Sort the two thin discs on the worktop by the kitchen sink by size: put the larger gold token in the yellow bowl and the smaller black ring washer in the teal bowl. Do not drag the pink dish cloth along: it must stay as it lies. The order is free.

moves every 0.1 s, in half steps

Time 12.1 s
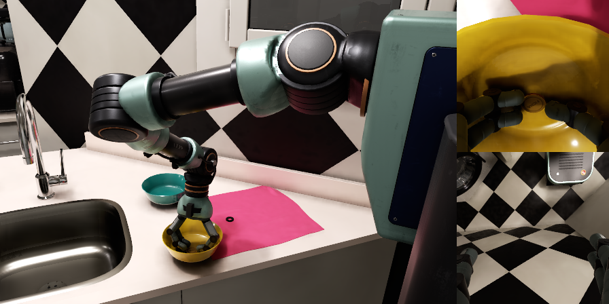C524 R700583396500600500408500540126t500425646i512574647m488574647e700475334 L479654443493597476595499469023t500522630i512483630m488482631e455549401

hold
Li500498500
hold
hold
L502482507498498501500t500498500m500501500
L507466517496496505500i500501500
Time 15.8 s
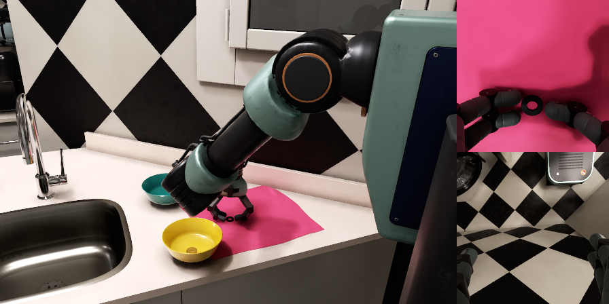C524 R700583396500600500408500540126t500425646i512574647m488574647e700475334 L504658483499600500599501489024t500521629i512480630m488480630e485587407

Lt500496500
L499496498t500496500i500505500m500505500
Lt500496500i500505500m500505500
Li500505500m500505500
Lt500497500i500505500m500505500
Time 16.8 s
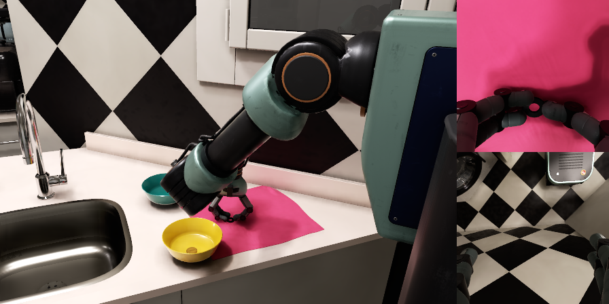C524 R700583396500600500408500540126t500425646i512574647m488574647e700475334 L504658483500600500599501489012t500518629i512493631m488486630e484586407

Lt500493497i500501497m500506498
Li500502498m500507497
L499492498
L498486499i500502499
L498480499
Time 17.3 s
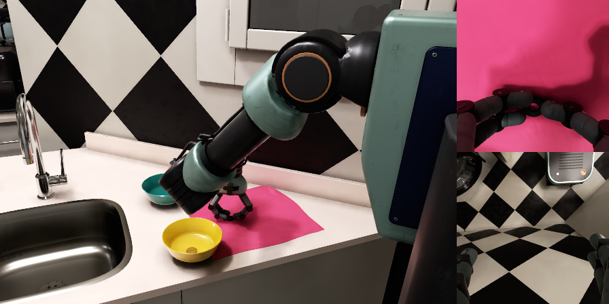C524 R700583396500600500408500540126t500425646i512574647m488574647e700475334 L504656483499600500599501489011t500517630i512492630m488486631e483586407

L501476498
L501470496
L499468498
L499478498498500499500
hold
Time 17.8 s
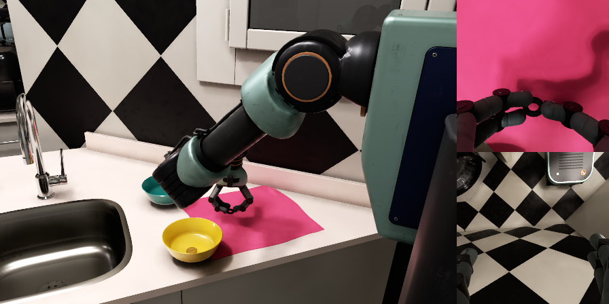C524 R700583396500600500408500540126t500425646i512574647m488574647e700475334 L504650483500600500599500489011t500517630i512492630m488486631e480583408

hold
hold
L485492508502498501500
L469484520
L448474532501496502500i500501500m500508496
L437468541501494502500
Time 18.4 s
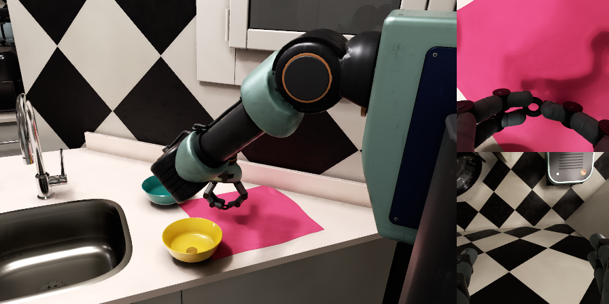C524 R700583396500600500408500540126t500425646i512574647m488574647e700475334 L498648487499600500600501490011t500517630i512492630m488486631e479580410

L422462549503492503500
L415460553506490502500
L408462555506490502500
L406470553508490502500
L401482549510490503500
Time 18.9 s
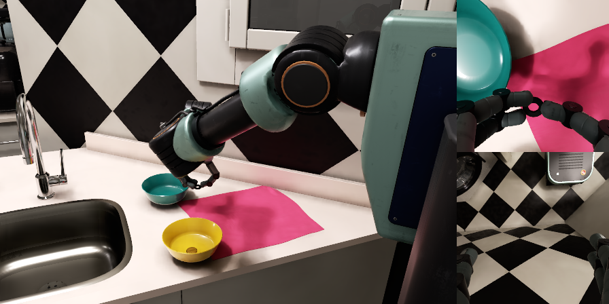C524 R700583396500600500408500540126t500425646i512574647m488574647e700475334 L476639501497600504600503499011t500517630i512492630m488486631e478572420

L402494545510488503500
L413500538511490504500
L425504532511492504500
L441504522510494503500
L458502514508494502500
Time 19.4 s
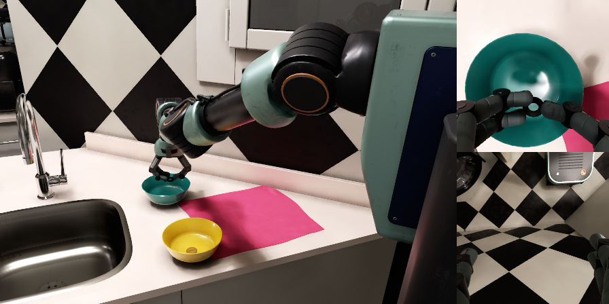C524 R700583396500600500408500540126t500425646i512574647m488574647e700475334 L457639511496599511600504507011t500517630i512492630m488486631e482566430

L477500506506496502500
hold
hold
Li500500501m500509495
hold
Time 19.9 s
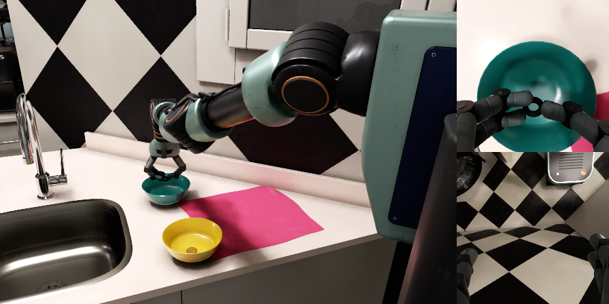C524 R700583396500600500408500540126t500425646i512574647m488574647e700475334 L452640512495599514600504509011t500517630i512492630m488486631e483565431

hold
Li500502498
Lt500495498m500508496
L503496497t500496498i500500499m500507496
hold
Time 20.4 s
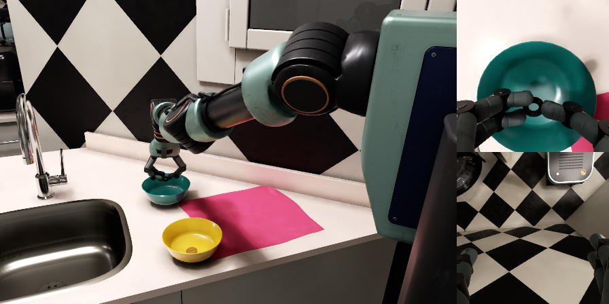C524 R700583396500600500408500540126t500425646i512574647m488574647e700475334 L453640512495599514600504509011t500517630i512492630m488486631e483565431

Lt500495497
hold
L501510498i500501500
L499532498502500501500
L501550498505498504500
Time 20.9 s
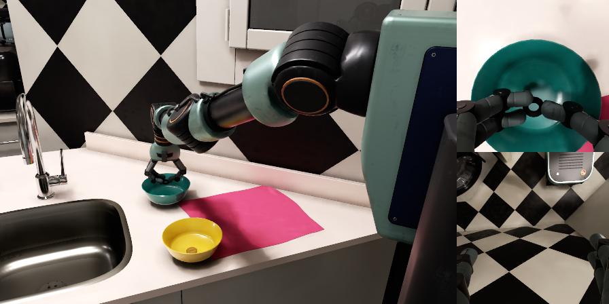C524 R700583396500600500408500540126t500425646i512574647m488574647e700475334 L453644512494599514600504509011t500517630i512492630m488486631e484565432

L501558498507498504500
L501552498509498505500
L499536498507498504500
L499520498505498504500t500497499m500504498
L501506498t500501500i500501500m500501500
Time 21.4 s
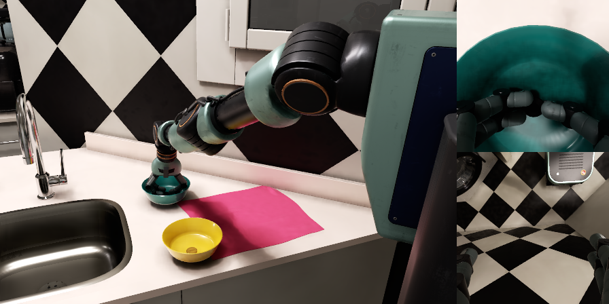C524 R700583396500600500408500540126t500425646i512574647m488574647e700475334 L452654513491598520599507511011t500517630i512492630m488486631e489567434

Lt500502500i500498500m500498500
Lt500503500i500496500m500497500
Lt500504500i500495500m500495500
Lt500502500i500491501
hold
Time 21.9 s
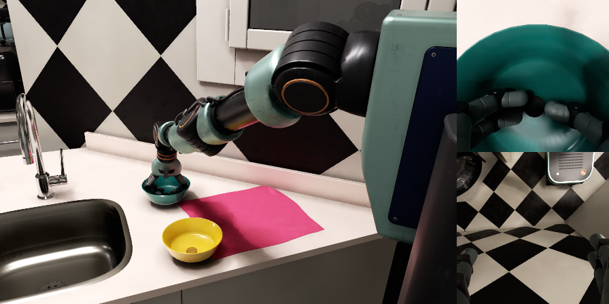C524 R700583396500600500408500540126t500425646i512574647m488574647e700475334 L452654513491598520599507511021t500521630i512485630m488482631e489568434

Lt500499500
hold
hold
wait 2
L501482496498500499500
L504466495496500499500t500503500i500496500m500497500
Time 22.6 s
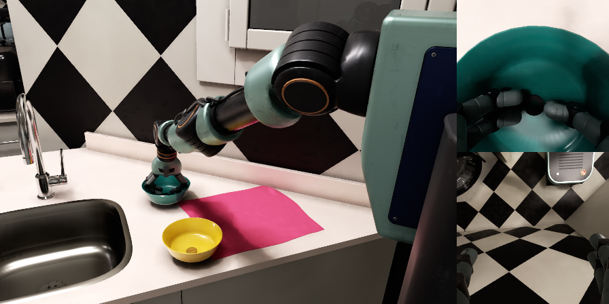C524 R700583396500600500408500540126t500425646i512574647m488574647e700475334 L452653513491598519599507511022t500520630i512482631m488481631e488568433

L505446491493502496500t500511501i500488500m500489500
L509434484491502495500t500514501i500486501m500487501
L513420479489500495500
L518412474489500495500t500505500
L521410473489500495500
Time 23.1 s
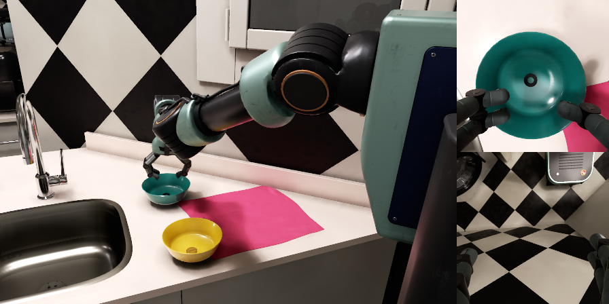C524 R700583396500600500408500540126t500425646i512574647m488574647e700475334 L456635509495599511599504510049t500534631i512468632m488468632e478566426

L521416473491502495500
L518426476492500498500m500499500
L515438477494500498500
L514452481494500498500
L509462486
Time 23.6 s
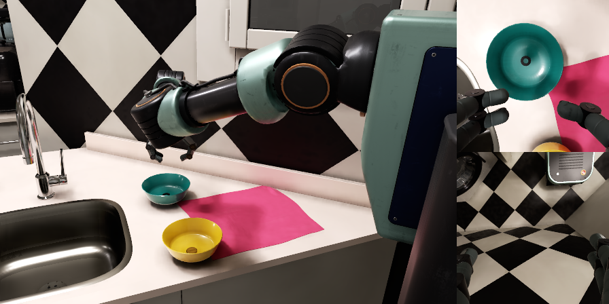C524 R700583396500600500408500540126t500425646i512574647m488574647e700475334 L460619504496600505600503509050t500534631i512467632m488467632e469558421

L505478491
hold
hold
hold
hold
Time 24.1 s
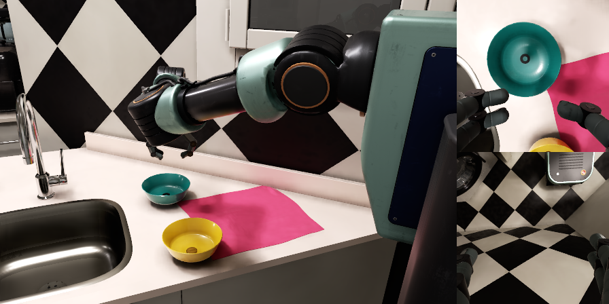C524 R700583396500600500408500540126t500425646i512574647m488574647e700475334 L460617503496600505600503509050t500534631i512467632m488467632e468557421

hold
hold
hold
hold
hold
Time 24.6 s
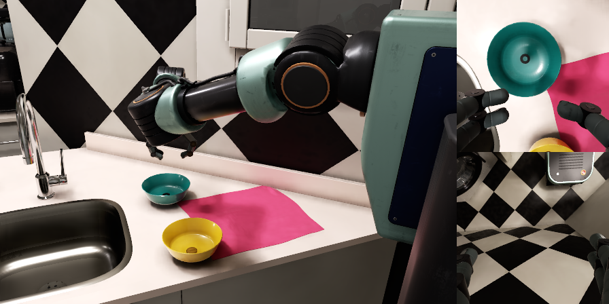C524 R700583396500600500408500540126t500425646i512574647m488574647e700475334 L460617503496600505600503509050t500534631i512467632m488467632e468557421

done
